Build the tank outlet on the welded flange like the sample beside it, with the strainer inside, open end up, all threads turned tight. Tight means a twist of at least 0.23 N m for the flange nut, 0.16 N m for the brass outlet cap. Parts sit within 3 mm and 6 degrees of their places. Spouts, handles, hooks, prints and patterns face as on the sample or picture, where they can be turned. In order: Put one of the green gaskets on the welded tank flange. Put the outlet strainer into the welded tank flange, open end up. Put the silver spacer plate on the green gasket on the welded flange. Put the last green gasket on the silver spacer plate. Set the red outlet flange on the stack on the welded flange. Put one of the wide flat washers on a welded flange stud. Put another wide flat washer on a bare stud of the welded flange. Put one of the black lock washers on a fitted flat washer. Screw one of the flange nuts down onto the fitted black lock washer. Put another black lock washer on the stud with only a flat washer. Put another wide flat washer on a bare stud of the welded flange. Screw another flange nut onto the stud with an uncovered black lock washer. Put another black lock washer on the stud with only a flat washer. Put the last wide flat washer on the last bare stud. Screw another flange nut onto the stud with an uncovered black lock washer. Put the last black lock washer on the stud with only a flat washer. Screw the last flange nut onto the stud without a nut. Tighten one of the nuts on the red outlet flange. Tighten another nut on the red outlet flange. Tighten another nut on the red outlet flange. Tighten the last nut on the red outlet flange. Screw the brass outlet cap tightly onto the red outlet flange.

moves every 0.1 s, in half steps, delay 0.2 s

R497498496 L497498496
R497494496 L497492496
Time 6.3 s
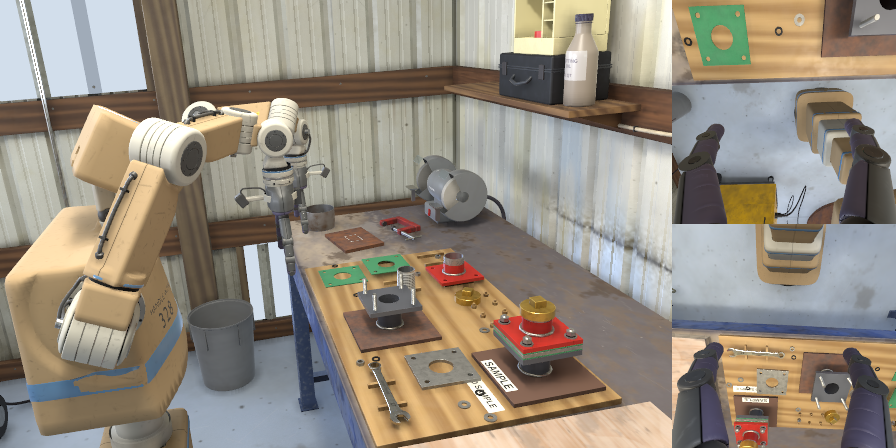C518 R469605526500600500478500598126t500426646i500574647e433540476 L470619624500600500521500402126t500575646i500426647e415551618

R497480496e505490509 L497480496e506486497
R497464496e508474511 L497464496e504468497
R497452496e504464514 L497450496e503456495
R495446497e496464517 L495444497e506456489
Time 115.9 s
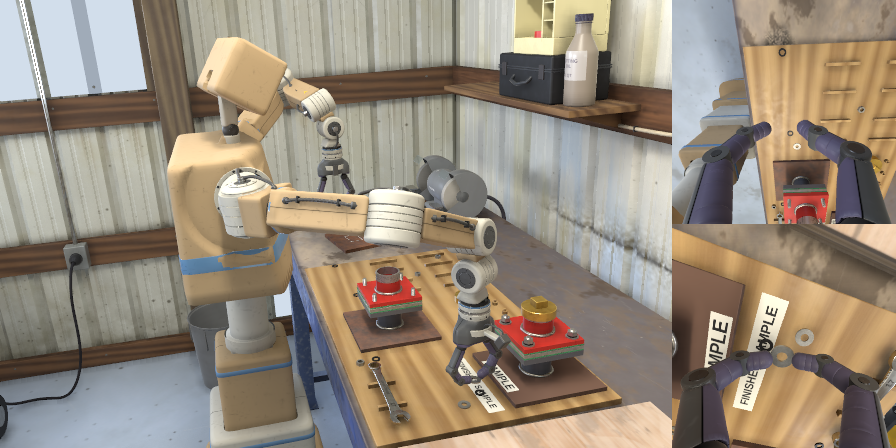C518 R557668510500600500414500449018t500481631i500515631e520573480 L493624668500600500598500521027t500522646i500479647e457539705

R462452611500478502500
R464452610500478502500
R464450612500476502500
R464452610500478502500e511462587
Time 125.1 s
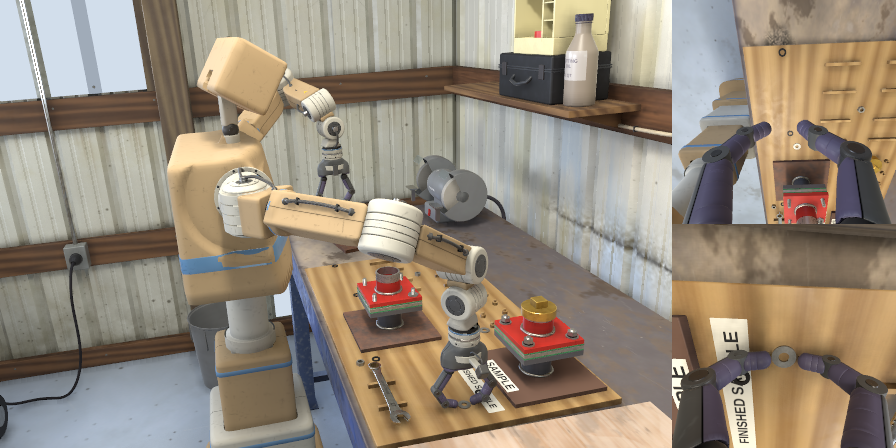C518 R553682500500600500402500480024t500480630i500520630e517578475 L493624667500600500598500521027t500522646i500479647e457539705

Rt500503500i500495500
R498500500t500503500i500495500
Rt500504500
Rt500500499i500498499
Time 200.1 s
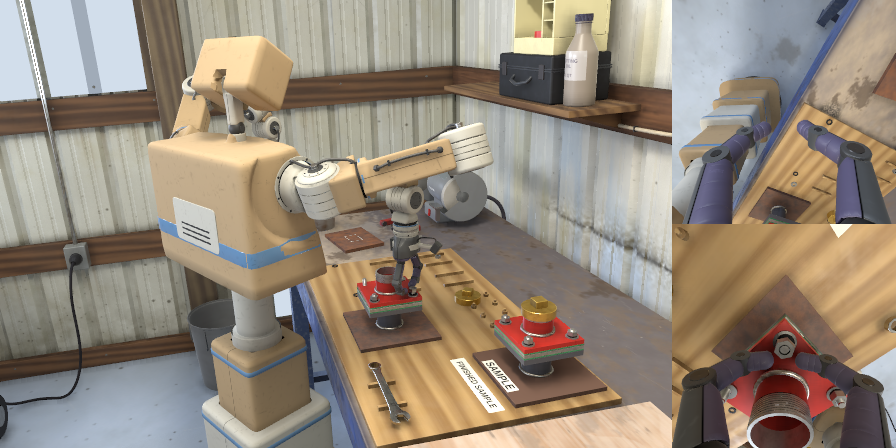C518 R535653575501600500445500416019t500482630i500517630e561560534 L446625688500600500574500567027t500522646i500479647e396539701

R529500516t500504499
R496498531
R468498529
R459496508
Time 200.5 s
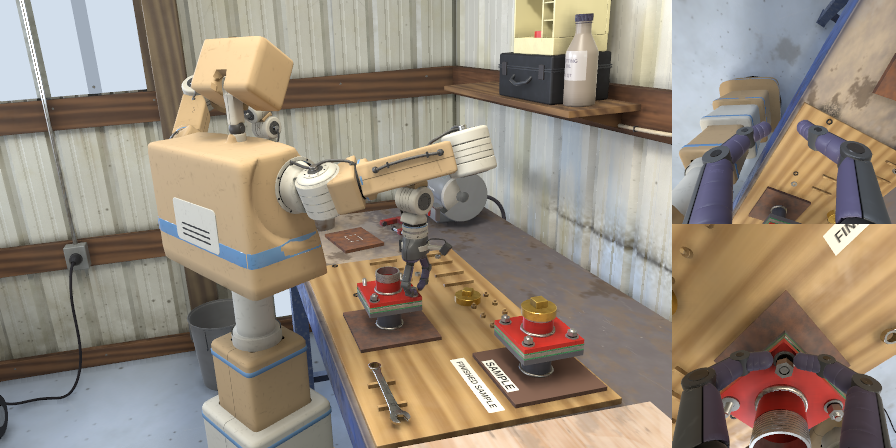C518 R541654575500600500445500416020t500482630i500518631e561560534 L446624687500600500574500567027t500522646i500479647e396539701

R471496480
R499498464
R528500468
R539500490t500501499
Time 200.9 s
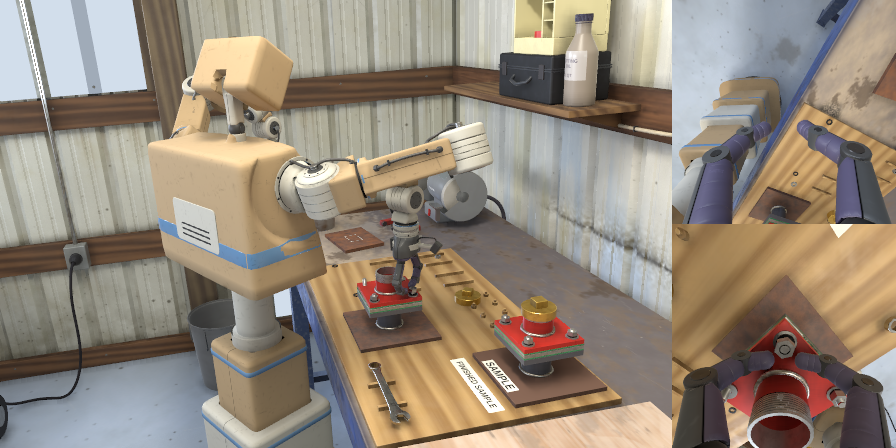C518 R534653575501600500445500416019t500482630i500518631e561560534 L445625688500600500574500567027t500522646i500479647e396539701

R528500514
R496498531e499492536
R468498529e499490547
R459496508e498494529
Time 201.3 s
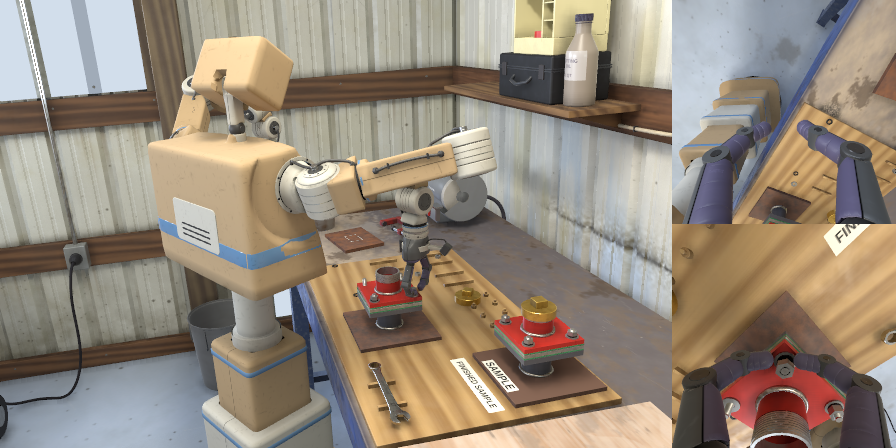C518 R541654575500600500445500417019t500482630i500518631e561560534 L446624687500600500574500567027t500522646i500479647e396539701

R469496480
R499498464
R528498468
R539500490
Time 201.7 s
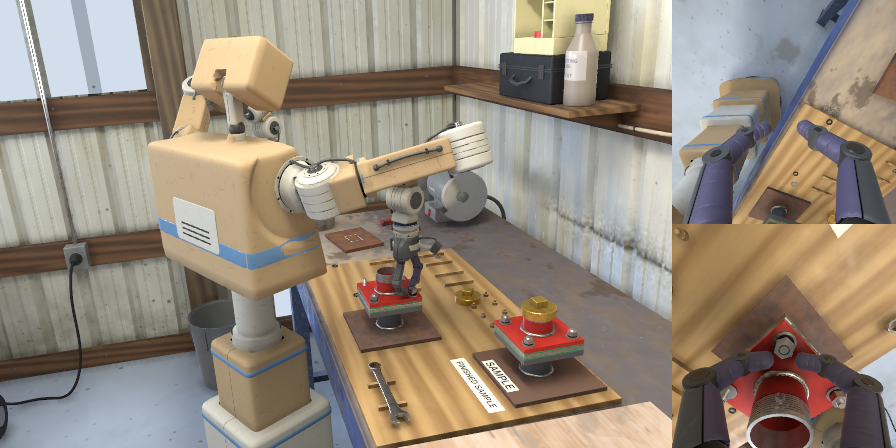C518 R534653575501600500445500416019t500482630i500518631e561560534 L445625688500600500574500567027t500522646i500479647e396539701

R527500516t500504499
R497498533
R468498529
R458496506
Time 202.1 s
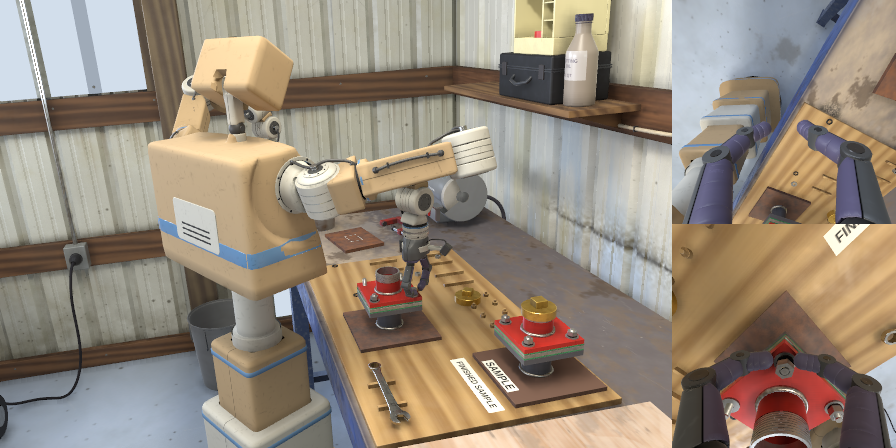C518 R541654575500600500445500416020t500482630i500518631e561560534 L446624687500600500574500567027t500522646i500479647e396539701

R471496480
R501498464
R528498468
R537500491t500501499e500496476
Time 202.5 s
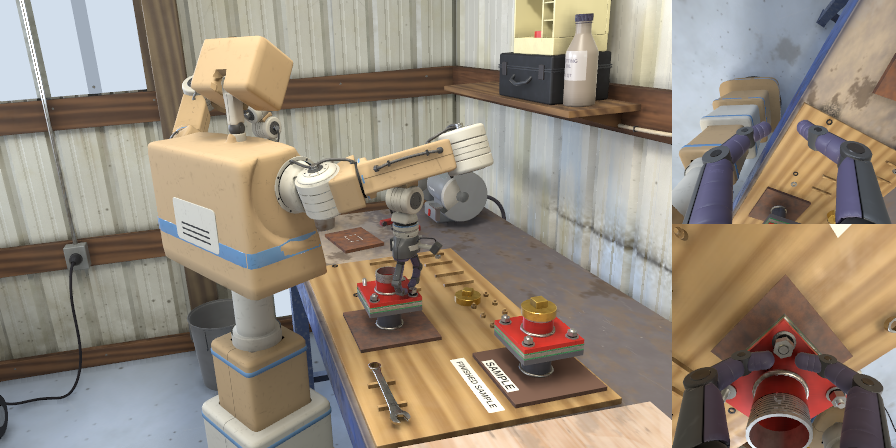C518 R535654575501600500445500416019t500482630i500518631e561561534 L445625688500600500574500567027t500522646i500479647e396539701

R527500516t500504498
R496498531
R468498529
R459496508
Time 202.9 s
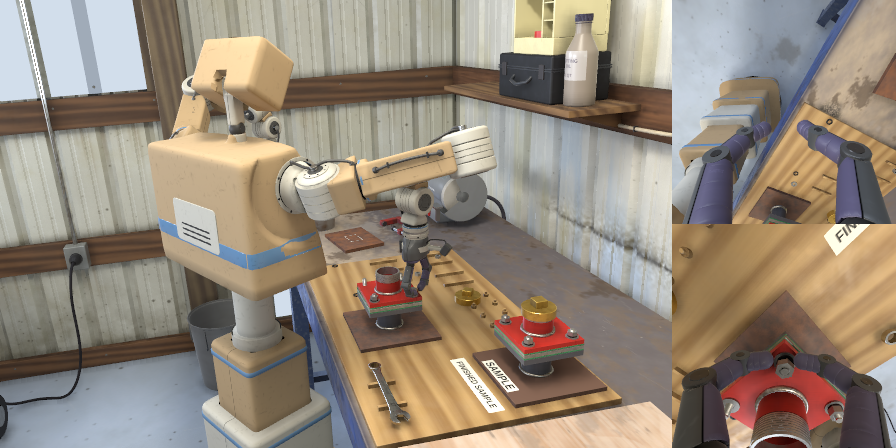C518 R541654575500600500445500416019t500482630i500518631e561560534 L446624687500600500574500567027t500522646i500479647e396539701

R469496480t500499500
R499498464
R528500468
R539500490t500502500
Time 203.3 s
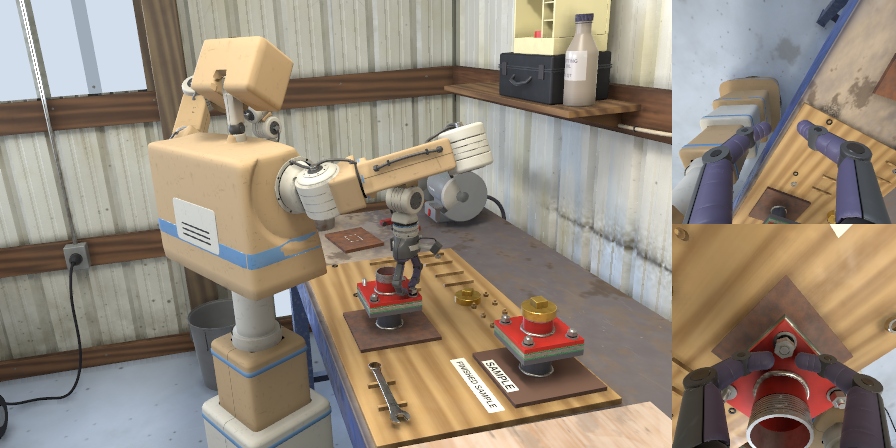C518 R534654575501600500445500416019t500482630i500518631e561560534 L446625688500600500574500567027t500522646i500479647e396539701

R529500516
R496498531
R468498529
R459496508
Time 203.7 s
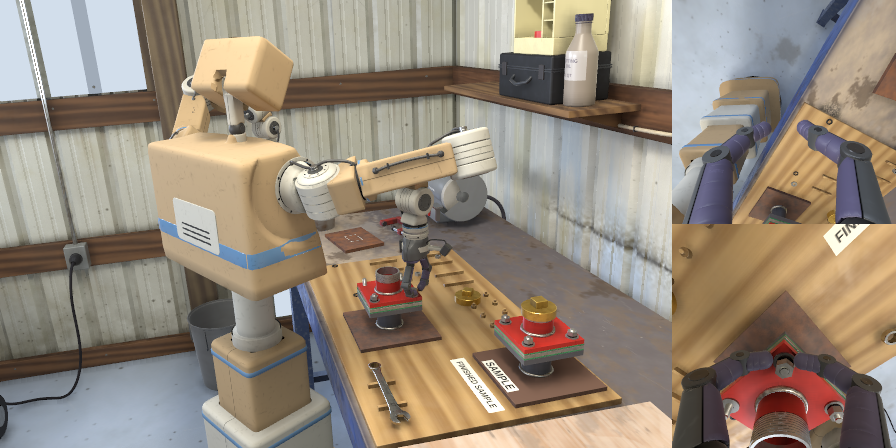C518 R541654575500600500445500417020t500482630i500518631e561561534 L446624687500600500574500567027t500522646i500479647e396539701

R471496480
R501498464
R528498468e501500453
R537500491e502498473
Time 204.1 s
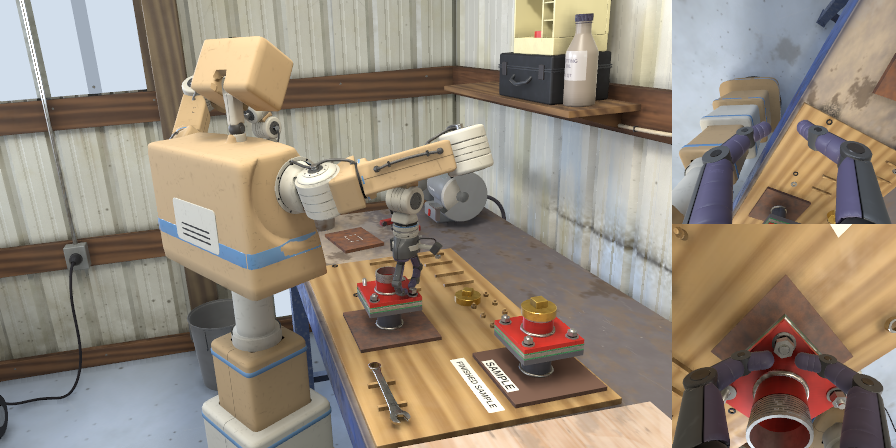C518 R535654575501600500445500416019t500482630i500518631e561561534 L445625688500600500574500567027t500522646i500479647e396539701

R527500516t500504498e501500508
R496498531e500500538
R468498529e499496549
R459496508e498498529
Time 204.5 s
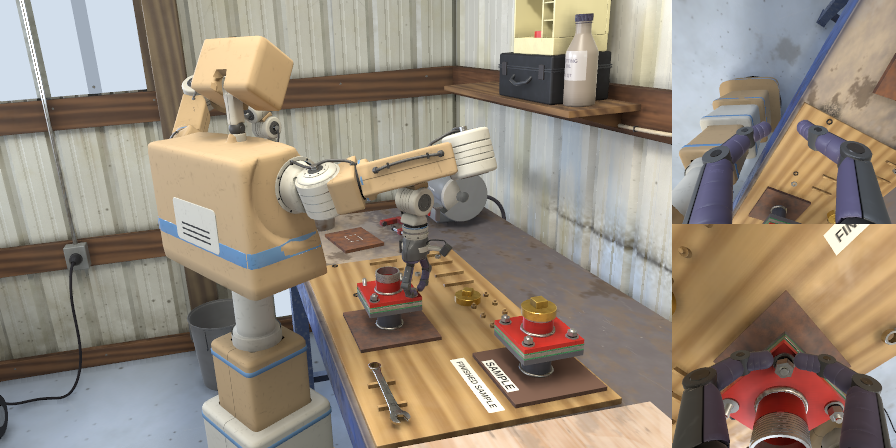C518 R541654575500600500445500417019t500482630i500518631e561561534 L446624687500600500574500567027t500522646i500479647e396539701

R471498480e500498498
R501498464
R528498468
R537500491
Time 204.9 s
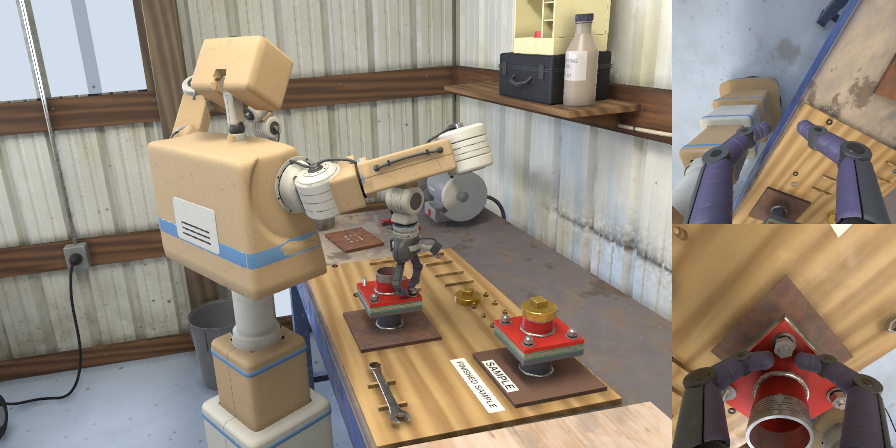C518 R535654575501600500445500416019t500482630i500518631e561560534 L445625688500600500574500567027t500522646i500479647e396539701

R527500516
R496498531
R468496529
R459496508
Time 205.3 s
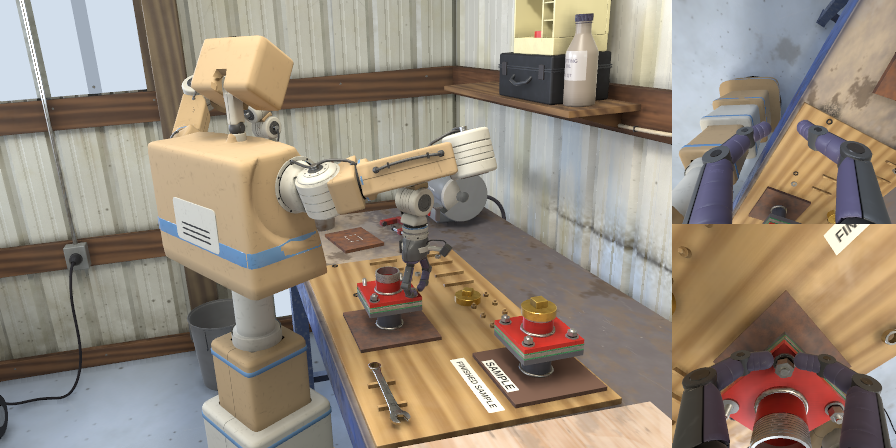C518 R541654575500600500445500417019t500482630i500518631e561561534 L446624687500600500574500567027t500522646i500479647e396539701

R471498480
R499498464
R528498468
R537500491
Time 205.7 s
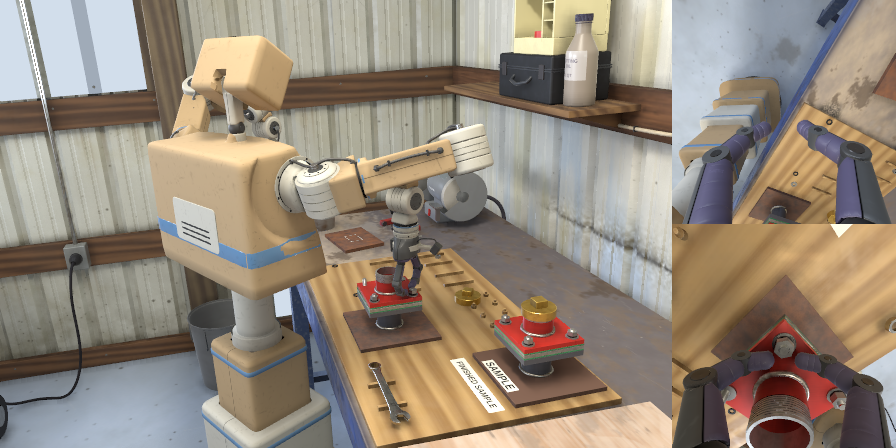C518 R535654575501600500445500416019t500482630i500518631e561561534 L445625688500600500574500567027t500522646i500479647e396539701

R527500516
R497498533
R468498529e497490549
R459496508
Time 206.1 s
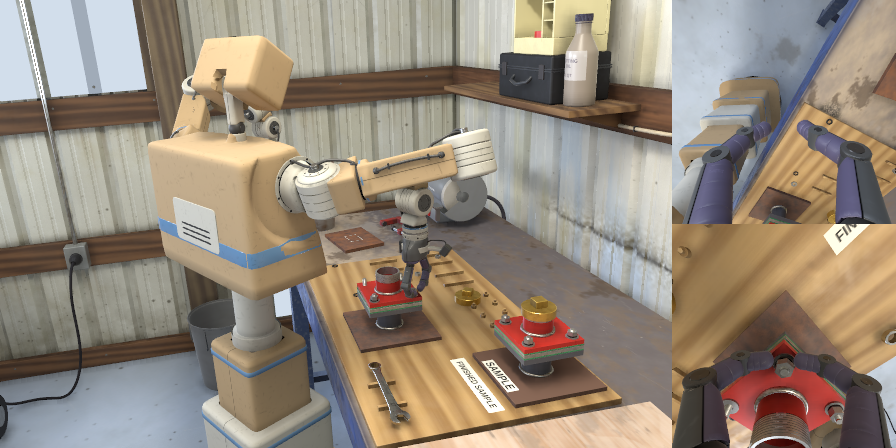C518 R541654575500600500445500417019t500482630i500518631e561562534 L446624687500600500574500567027t500522646i500479647e396539701

R471498480
R501498464
R527498466
R537498491t500501500
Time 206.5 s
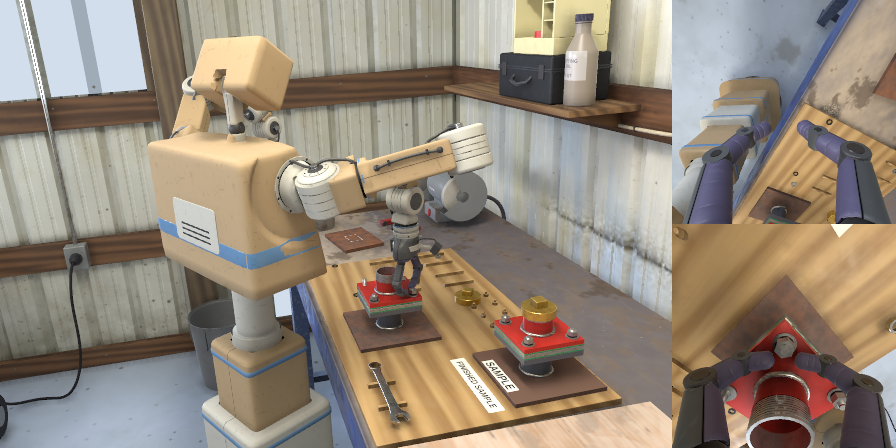C518 R535654575501600500445500416019t500482630i500518631e561561534 L445625688500600500574500567027t500522646i500479647e396539701

R527500516t500504499
R497498533
R470498533
R469496525t500499500i500497499
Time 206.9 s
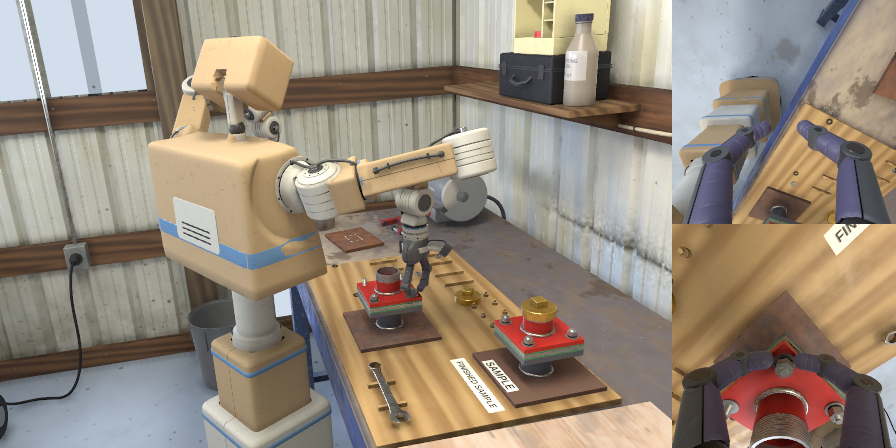C518 R541654575500600500445500417020t500482630i500518631e561561534 L446624687500600500574500567027t500522646i500479647e396539701

Rt500499500i500494498
Ri500494498
Ri500495498
R497498494i500495498
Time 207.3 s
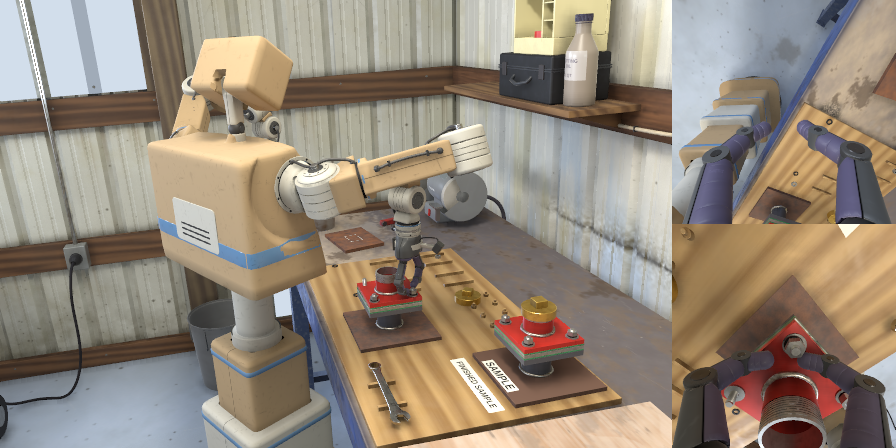C518 R536654579501600500445500416021t500482630i500520632e561561538 L445625687500600500574500567027t500522646i500479647e396539701

R489498481
R483498466i500496498
R502498461i500499499
R528498468i500502501
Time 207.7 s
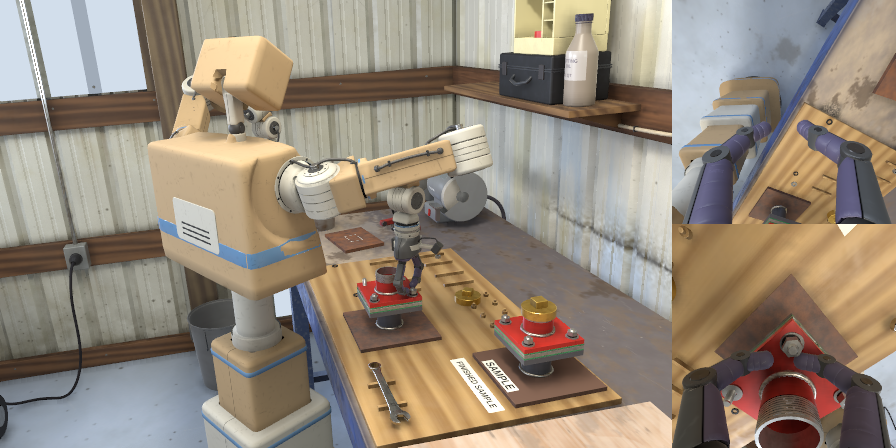C518 R535654577501600500445500417017t500482630i500516630e561561536 L446624687500600500574500567027t500522646i500479647e396539701

R537500491t500502499e499496478
R525500519t500504498e500494512
R497498535
R468498527t500501500i500501500
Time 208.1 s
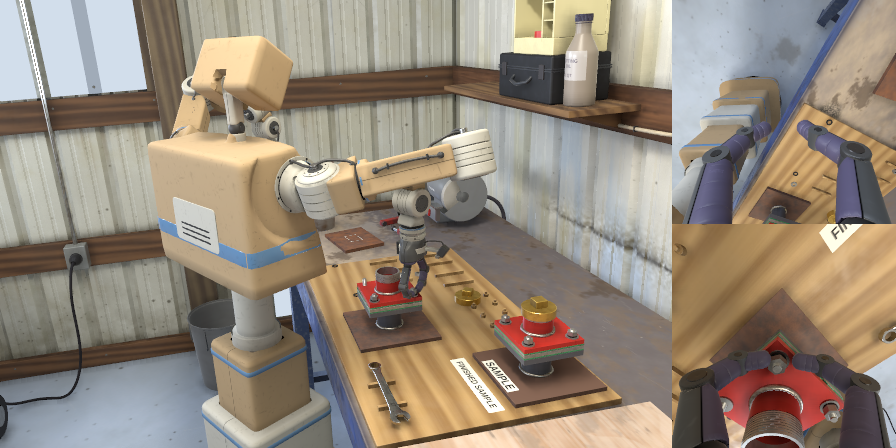C518 R540654573500600500445500416019t500481630i500516630e561561532 L446624687500600500574500567027t500522646i500479647e395539701

R459496508i500497499
R469496480i500495498
R499498464
R528500468i500499500
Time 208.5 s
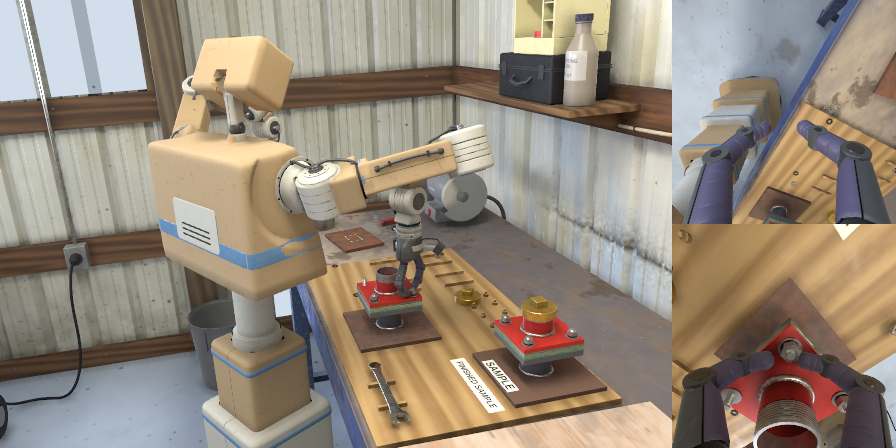C518 R535654576501600500445500416020t500482630i500519631e561561537 L446624687500600500575500567027t500522646i500479647e396539701

R539500490
R528500514
R498498531
R468498529
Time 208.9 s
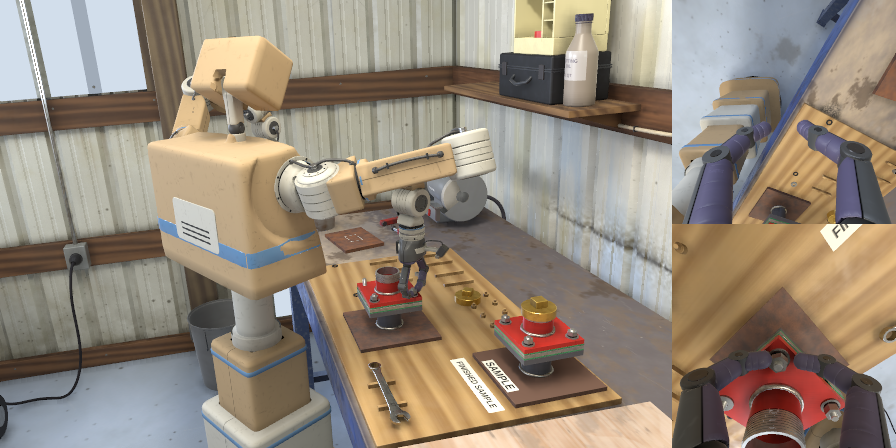C518 R540654574500600500445500416019t500482630i500517631e561562532 L446624687500600500574500567027t500522646i500479647e395539701

R457498508
R469498482i500495498
R501498465i500498499e503498463
R528498468e501496451
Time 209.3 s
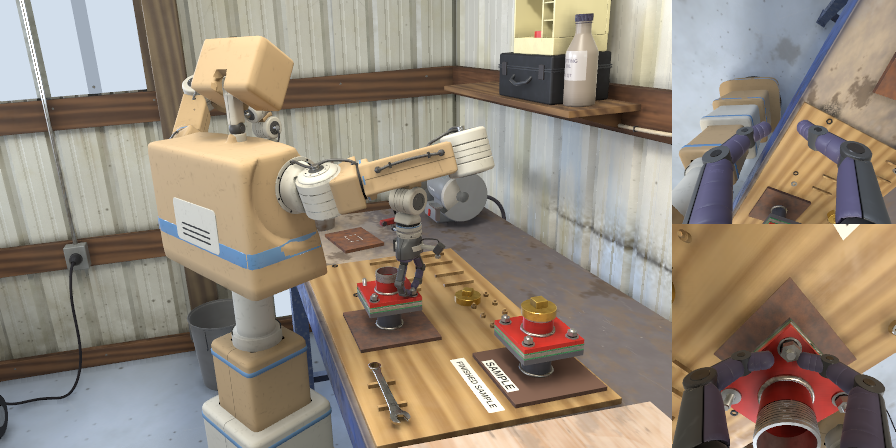C518 R535655576501600500445500416019t500482630i500518631e561562536 L446624687500600500575500567027t500522646i500479647e396539701

R537498489
R528500514t500504498
R498498531
R468496529
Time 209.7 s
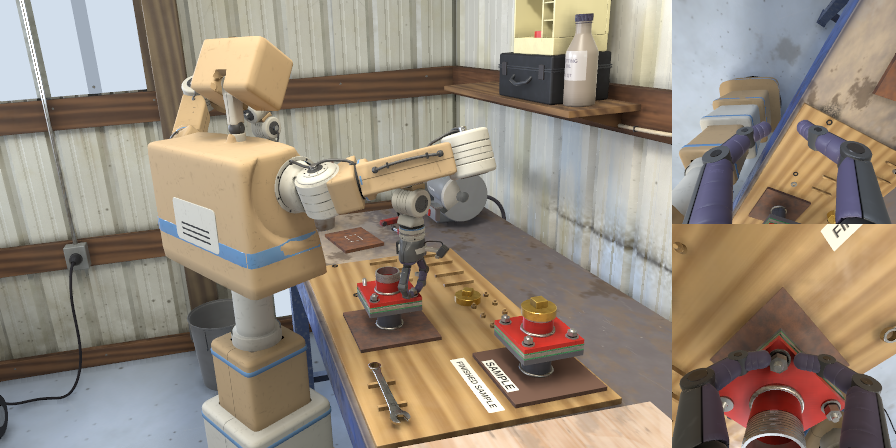C518 R540654574500600500445500416019t500481630i500517630e561561532 L446624687500600500574500567027t500522646i500479647e395539701

R459496508
R471498480t500499500i500495498
R501498465i500498499
R525498466
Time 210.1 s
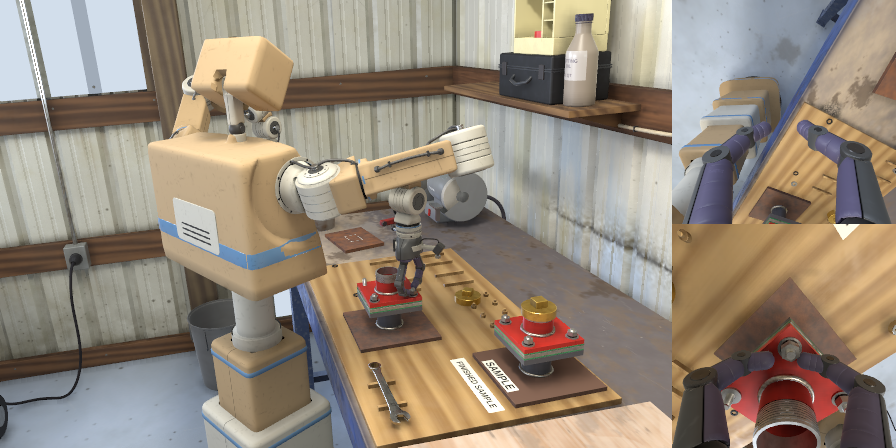C518 R535654576501600500445500416019t500482630i500518631e561561536 L446625687500600500575500567027t500522646i500479647e396539701

R535500479
R520500499t500505499
R498498512t500504499
R484498516t500501500
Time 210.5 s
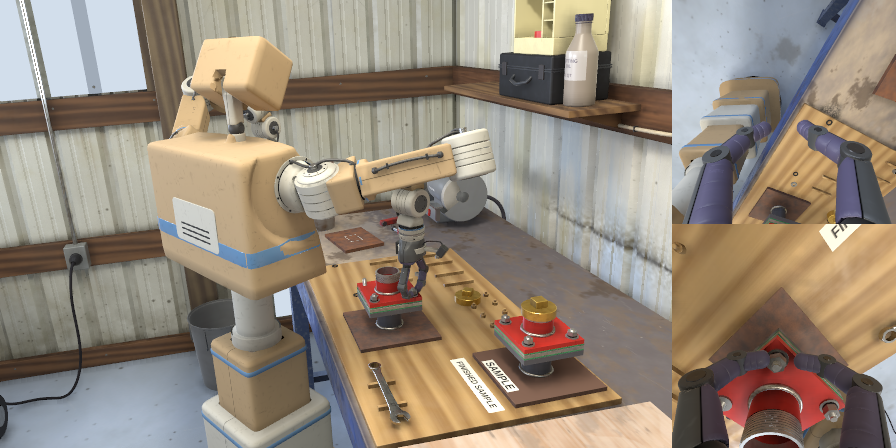C518 R539655572500600500445500416020t500480630i500517630e561562531 L446624687500600500574500567027t500522646i500479647e396539701

R485498510
hold
hold
hold
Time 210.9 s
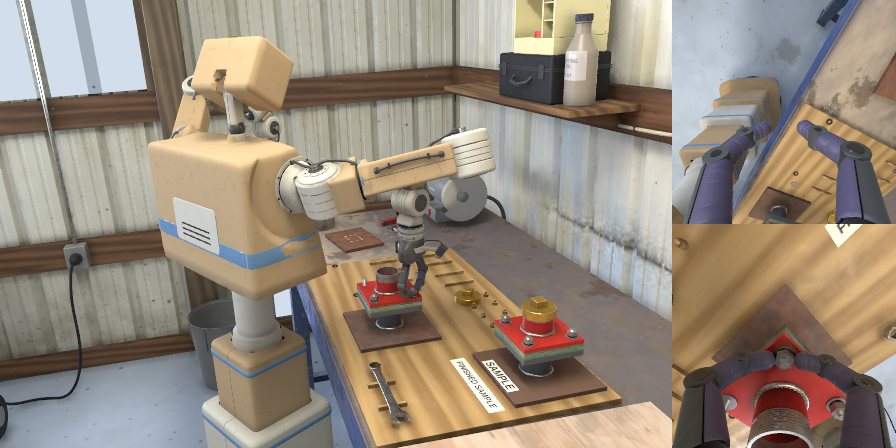C518 R538655575501600500445500416018t500482630i500517630e561562534 L446624687500600500574500567027t500522646i500479647e396539701

hold
R498480498t500497500i500503500
R500460500500502500500
R508440501500510500500e489454483
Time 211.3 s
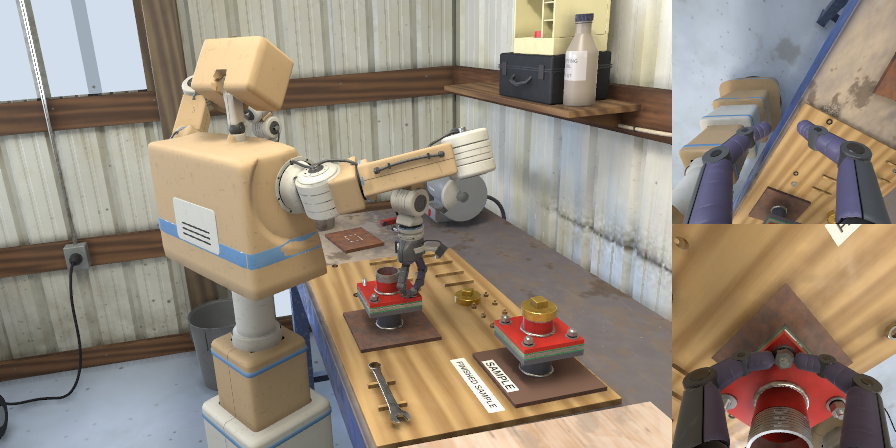C518 R538654575500600500445500416018t500482630i500517630e561561534 L446624687500600500574500567027t500522646i500479647e396539701

R516424500500518500500e481436479
R520416499500524500500e478438473
R522418501500524502500e476444473
R522428501500520502500e475450479
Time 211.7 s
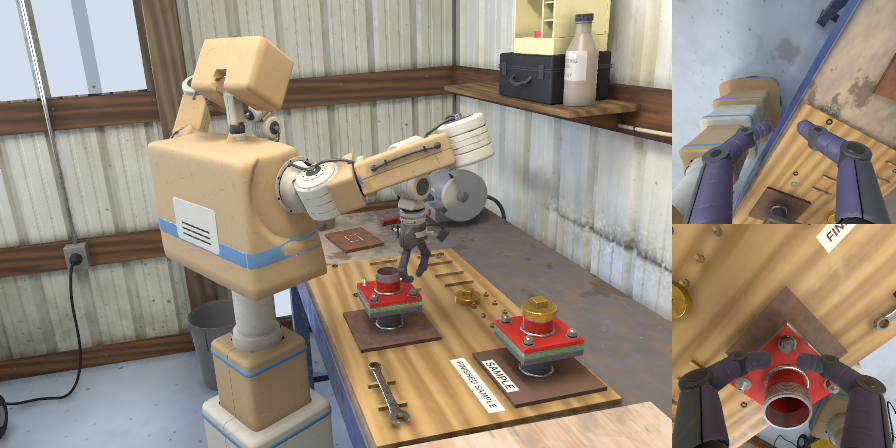C518 R540641575501600500438501422024t500479630i500520630e558550528 L446624687500600500574500567027t500522646i500479647e396539701

R516442502500516500500e480462489
R510458501498512500500e487474496
R506472499498508500500e490480499
R502486500500504500500
